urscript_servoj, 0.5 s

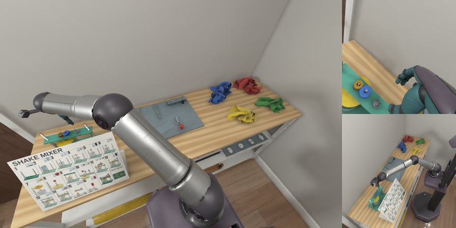R joints -36 56 13 50 -42 49 55, 645 442 261, 0 0 -100, 99 10 0, 51, tips 15 14 125, 23 78 125, 6 83 125, -10 40 66, -22 39 60. Torso joints 810. Base. Camera 15 127 833, 61 -25 -75, -37 -93 0
servoj([-0.6250, 0.9824, 0.2256, 0.8653, -0.7322, 0.8606, 0.9592])
rq_move(120)
set_thumb([0.015, 0.014, 0.125])
set_index([0.023, 0.078, 0.125])
set_middle([0.006, 0.083, 0.125])
set_ring([-0.010, 0.040, 0.066])
set_little([-0.022, 0.039, 0.060])
set_torso([0.810])
set_base([0.000, 0.000, 0.0000])

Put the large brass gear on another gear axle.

servoj([-0.3652, 0.8832, 0.2473, 1.1083, -0.7272, 0.6645, 0.8628])
rq_move(175)
set_thumb([0.015, 0.025, 0.125])
set_index([0.023, 0.069, 0.126])
set_middle([0.006, 0.069, 0.125])
set_little([-0.021, 0.039, 0.060])
set_base([0.000, 0.000, 0.0001])
